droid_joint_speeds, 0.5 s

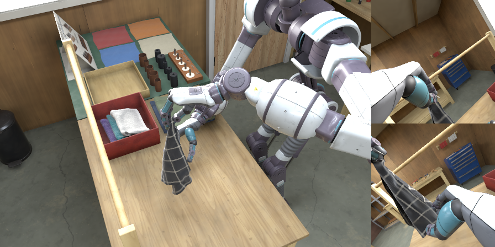R joints 41 8 -47 115 -5 -55 101, 642 237 240, 28 87 -40, 95 -30 0, 37, tips 22 29 153, 30 86 154, 6 86 155. L joints 116 76 -87 132 40 -50 63, 679 256 477, 50 -12 -86, -84 19 -52, 0, tips 18 -48 154, 26 -64 155, 5 -60 154. Torso joints 494. Base. Camera 868 1005 1221, -22 -67 -71, -94 35 -4

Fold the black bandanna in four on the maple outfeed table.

[0.00, 0.00, 0.00, -0.01, 0.00, 0.00, 0.00, 0.78, 0.000, 0.012, 0.000, 0.000, -0.008, 0.000, 0.000, -0.011, 0.000, 0.00, 0.00, 0.00, 0.00, 0.00, 0.00, 0.00, 1.00, 0.000, 0.000, 0.000, 0.000, 0.000, 0.000, 0.000, 0.000, 0.000, 0.000, 0.000, 0.000, 0.000]
